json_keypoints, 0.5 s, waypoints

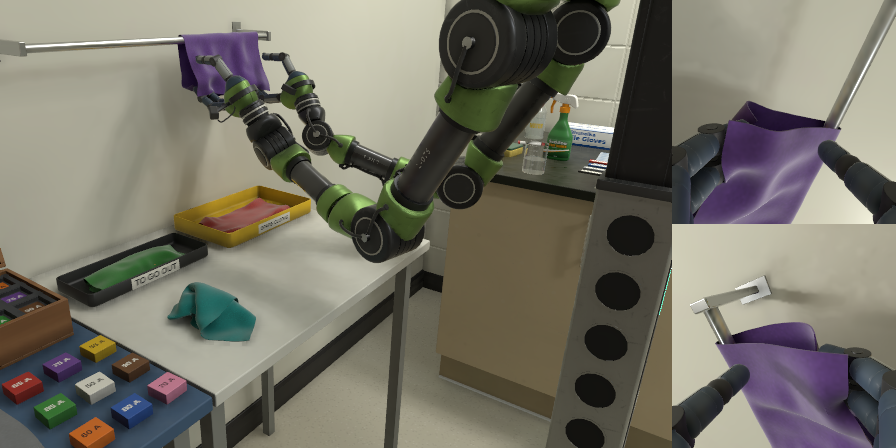R 772 -81 381, 95 0 32, 31 25 -92, 54, tips 0 -36 145, 12 35 147, -12 34 147. L 772 114 388, 95 0 32, -31 26 92, 53, tips 0 36 145, 12 -34 147, -12 -34 146. Base. Camera -182 1005 549, 52 -77 -37, -83 -56 2
{"right": {"points": [657.8, -80.9, 342.6, 760.2, -90.8, 414.4, 782.9, -72.1, 346.9], "thumb": [0.0, -36.0, 145.4], "index": [11.5, 35.1, 146.7], "middle": [-11.5, 34.5, 146.7]}, "left": {"points": [658.7, 114.2, 349.7, 761.3, 123.4, 421.3, 783.6, 104.2, 354.4], "thumb": [0.0, 35.8, 145.5], "index": [11.5, -34.4, 146.8], "middle": [-11.5, -34.4, 146.3]}, "base": [0.0, 0.0, 0.000]}

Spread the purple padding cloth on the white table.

{"right": {"points": [621.2, -80.1, 393.7, 741.0, -90.6, 429.5, 741.3, -71.6, 358.4], "thumb": [0.0, -36.6, 145.4], "index": [11.5, 35.4, 146.7], "middle": [-11.5, 34.0, 146.6]}, "left": {"points": [622.7, 113.9, 403.4, 742.5, 123.3, 439.4, 742.9, 104.4, 368.6], "thumb": [0.0, 36.0, 145.5], "middle": [-11.5, -34.7, 146.4]}, "base": [0.2, -0.1, 0.000]}
